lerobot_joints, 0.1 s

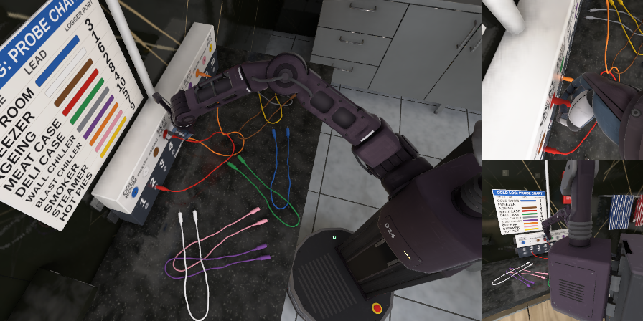R joints -45 130 5 67 119 -50 150, 529 -547 159, 69 0 -72, -61 -52 -59, 0, tips 11 31 89, 16 49 91, 6 38 54, -8 36 48, -18 34 43. Torso joints 729. Base. Camera 508 19 903, -17 -47 -87, -92 40 -3
{"j1.pos": -45.0, "j2.pos": 130.2, "j3.pos": 4.8, "j4.pos": 66.9, "j5.pos": 119.1, "j6.pos": -50.3, "j7.pos": 150.4, "grip.pos": 0, "thumb_x.pos": 10.6, "thumb_y.pos": 30.8, "thumb_z.pos": 89.0, "index_x.pos": 15.6, "index_y.pos": 48.6, "index_z.pos": 91.5, "middle_x.pos": 5.6, "middle_y.pos": 37.7, "middle_z.pos": 53.9, "ring_x.pos": -8.5, "ring_y.pos": 35.7, "ring_z.pos": 47.8, "little_x.pos": -17.9, "little_y.pos": 34.4, "little_z.pos": 43.5, "t1.pos": 729.4, "forward.pos": 0.0, "left.pos": 0.0, "turn_left.pos": 0.0}

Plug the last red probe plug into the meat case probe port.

{"j1.pos": -44.7, "j2.pos": 130.4, "j3.pos": 4.5, "j4.pos": 67.6, "j5.pos": 118.9, "j6.pos": -50.2, "j7.pos": 150.9, "grip.pos": 12, "thumb_x.pos": 14.6, "thumb_y.pos": 21.8, "thumb_z.pos": 90.0, "index_x.pos": 14.6, "index_y.pos": 57.6, "index_z.pos": 91.5, "middle_x.pos": 5.6, "middle_y.pos": 35.7, "middle_z.pos": 60.9, "ring_x.pos": -8.5, "ring_y.pos": 34.7, "ring_z.pos": 52.9, "little_x.pos": -17.0, "little_y.pos": 32.7, "little_z.pos": 48.9, "t1.pos": 729.4, "forward.pos": 0.0, "left.pos": 0.0, "turn_left.pos": 0.0}
